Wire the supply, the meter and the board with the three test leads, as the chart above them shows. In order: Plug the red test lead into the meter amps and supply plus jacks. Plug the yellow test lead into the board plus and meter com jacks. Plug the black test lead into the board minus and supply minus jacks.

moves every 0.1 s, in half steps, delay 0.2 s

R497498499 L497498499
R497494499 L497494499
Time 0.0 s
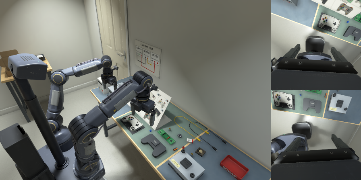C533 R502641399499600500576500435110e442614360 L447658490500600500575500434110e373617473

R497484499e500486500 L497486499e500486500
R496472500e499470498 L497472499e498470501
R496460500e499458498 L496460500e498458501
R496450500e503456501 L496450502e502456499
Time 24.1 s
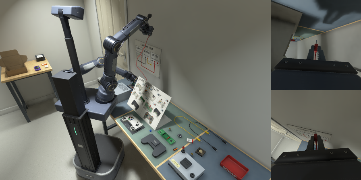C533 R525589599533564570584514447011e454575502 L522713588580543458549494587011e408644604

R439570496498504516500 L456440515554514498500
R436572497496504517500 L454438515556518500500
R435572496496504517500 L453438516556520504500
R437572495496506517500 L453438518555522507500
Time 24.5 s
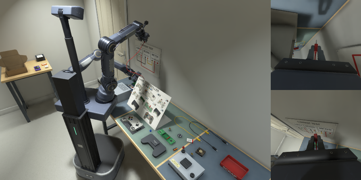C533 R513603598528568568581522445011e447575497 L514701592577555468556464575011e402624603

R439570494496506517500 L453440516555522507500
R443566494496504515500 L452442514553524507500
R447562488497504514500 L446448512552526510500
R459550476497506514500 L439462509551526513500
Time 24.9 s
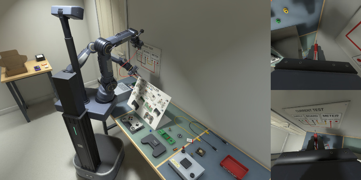C533 R501619597522573565575529441011e442576494 L504688595571568482568441545011e396605591

R473536464497506514500 L433474505549528513500
R485526454495504513500e475504487 L425482502548530516500
R493520449495504513500 L421490499547530517500
R495518448497506512500 L421492499546530520500
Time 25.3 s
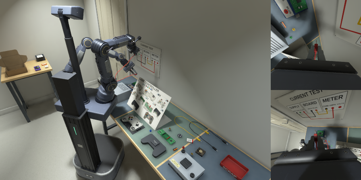C533 R494629592517576562569536438011e437577491 L491680598562578496578438506011e390592580

R495518448497506512500 L419494500544532522500
R494518446494506511500 L419492498543534523500
R495518448494504511500 L419492498541534524500
R493518449496504511500 L419492498540534526500
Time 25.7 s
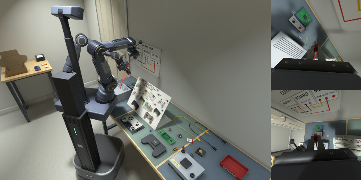C533 R493634581512579560563540434011e433579488 L475679598551585510583454468011e382584569

R495520448497506512500 L419492498539536529500
R495518448495506513500 L419490498536536532500
R496518450494506511500 L421490499533534531500
R496516451495506509500 L426492500531532530500
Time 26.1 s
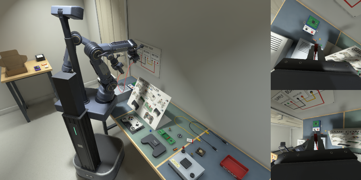C533 R492638569506582556556544430011e429580485 L456677598537590525575488434011e375578559

R495514459495504509500 L436494499525526526500
R496510471496502506500 L456494499515518520500
R497506484497502503500 L474496500510510513500
L487498501505504507500
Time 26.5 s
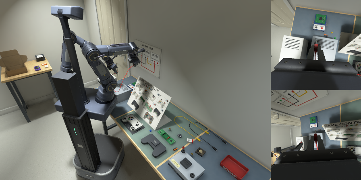C533 R492641560503584554551545427011e426581484 L443676598527590535561512422011e369576554

hold
hold
hold
hold
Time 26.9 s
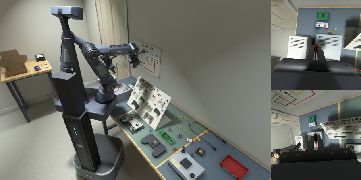C533 R492642559503585553551545426011e426581484 L441675598524590537558517420011e369576553

hold
L500502500
hold
hold
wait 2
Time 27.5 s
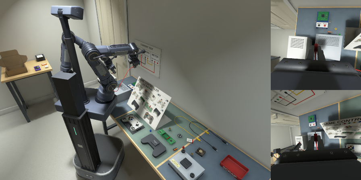C533 R492642559503585553551545426011e426581484 L442676598524590537558517420011e369576553

B497505500
B492515500
B487527499
B482536498
B478545498
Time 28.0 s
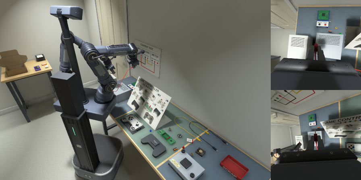C533 R484642558502585553550545426011e419581483 L433676597524590537558517420011e363576552

B474552498
B472556498
B471558498
B470560498
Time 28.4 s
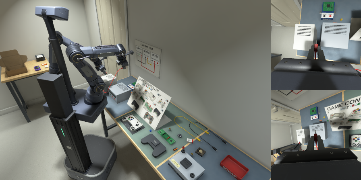C533 R462642554503585553550545426011e396581479 L412676593524590536557517420011e340576549

B470559498
B472554498
B475549498
B479542499
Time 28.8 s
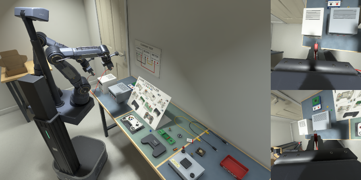C533 R435642549503585553550545426011e368581475 L385675588525590536557517420011e313576545

B483534499
R500500500 B489523499
B494513499
hold
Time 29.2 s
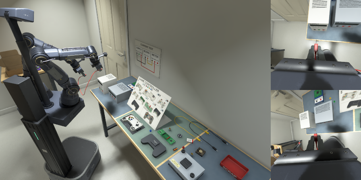C533 R417642546504585553549545425011e352581473 L368675586525590536557517419011e296576542

hold
hold
hold
hold
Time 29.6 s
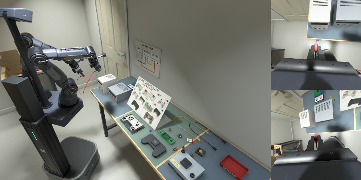C533 R418642546503585553549545425011e351581473 L368676586524590536556517419011e295576542

hold
hold
R501508502 L506504499498504501500
R506522504 L522510499498510501500
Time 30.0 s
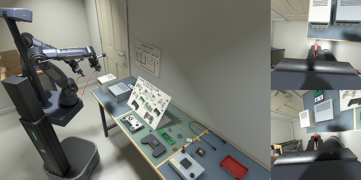C533 R418642546504585553549545425011e351581473 L368676586525590536556517419011e295576542

R515550509 L546522500494520502500
R521578513 L571534498491530504500
R527598517 L588542497490538502500
R531610517 L599548496489544500500
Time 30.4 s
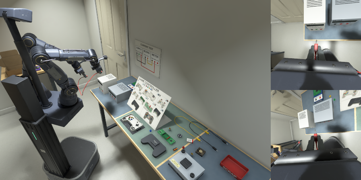C533 R422655548503585553549545426011e357579475 L380681585528592527541514410011e302579549

R531612517 L601548496488544498500
R531614517501500497500 L604550494488546498500
R532610519502500499500 L602548495489546496500
R529610518 L599546496491544493500
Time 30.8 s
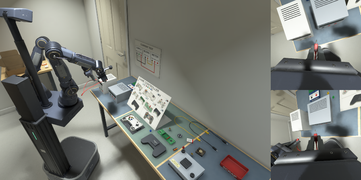C533 R429679552503584554549546426011e377576485 L402692584533594510510507401011e317591565

R525602517499500498500 L589542499492540492500
R517592514 L577536502494534492500
R505572515 L553526506495524493500
R493558518 L535520511498516496500
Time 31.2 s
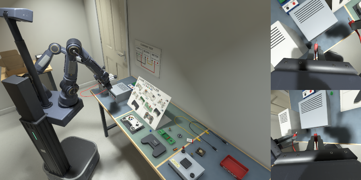C533 R434701556503585553549545426011e399579506 L420701585538592494483501401011e328608579

R485546520e548528531 L523514514499508498500
R482542519e544528527 L520512515499506498500
R482542519 L518512516499506498500
R481540521 L517514519499504498500
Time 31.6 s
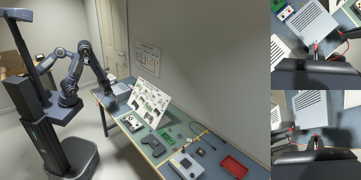C533 R432710560504584554550545426011e410585514 L425704588539592491477500403011e332618583

R480542520 L516514517499504498500
R482540519 L515512515501504497500
R482542519 L512512512501504497500
R482540519 L508512508
